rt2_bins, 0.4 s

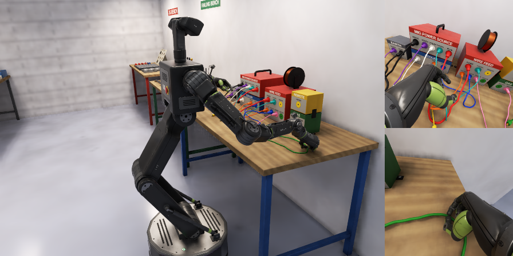R 622 -298 804, 19 40 -90, 89 -45 0, 0, tips 17 36 107, 19 52 108, 7 45 63, -10 43 56, -22 42 51. L 462 352 1017, 42 -66 -62, -85 -53 -1, 18, tips 15 -23 124, 15 -70 126, 6 -43 74, -10 -40 66, -21 -39 60. Base. Camera -359 -1430 1457, 27 90 -34, 95 -30 -5

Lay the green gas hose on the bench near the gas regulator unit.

0 128 128 128 128 128 128 206 127 110 133 124 151 133 128 127 134 128 126 134 128 126 134 128 128 128 128 128 128 206 128 128 128 128 128 128 128 128 128 128 128 128 128 128 128 128 128 128
